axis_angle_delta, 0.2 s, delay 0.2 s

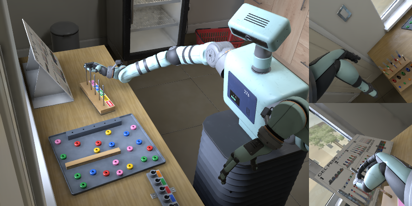R 552 -652 129, 92 31 22, 33 -95 -2, 0, tips 15 31 90, 16 44 92, 6 38 53. L 404 388 426, 0 0 -100, -100 0 0, 81, tips 13 10 103, 18 -89 104, 3 -90 105. Base. Camera 889 870 1137, -34 -71 -62, -92 39 6

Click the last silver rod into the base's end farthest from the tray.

right position: -0.1 0.1 -0.9; gripper: 0.0; thumb: 0.4 2.0 -1.3; index: 0.5 -2.0 -1.9; middle: 0.0 0.0 0.1
left position: -0.1 0.1 0.0
